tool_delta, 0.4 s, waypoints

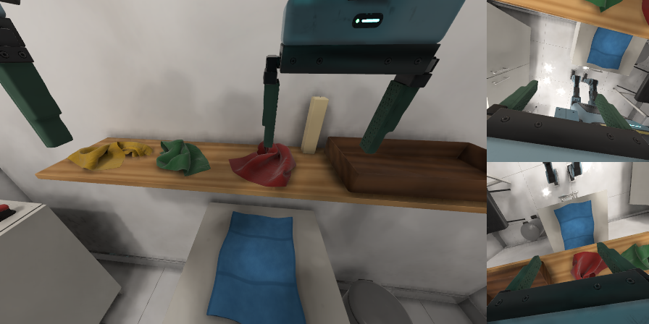R 91 81 183, 1 99 10, -99 0 13, 107. L -252 65 165, 0 100 0, 99 0 -13, 110. Base. Head 8 32. Camera 1347, 0 53 85, 100 0 0

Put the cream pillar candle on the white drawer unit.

R414463527499461500492 L500501500 B500500500 E500500
